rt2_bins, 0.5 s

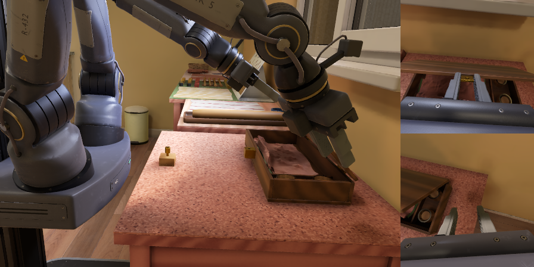R 599 -301 148, 55 20 -81, 34 -94 0, 37. L 556 -17 195, 83 -1 -55, -1 -100 0, 24. Base. Camera 374 -779 314, 1 96 -28, 100 1 4

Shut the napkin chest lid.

0 128 128 128 128 128 128 169 94 129 62 128 148 128 223 128 128 128
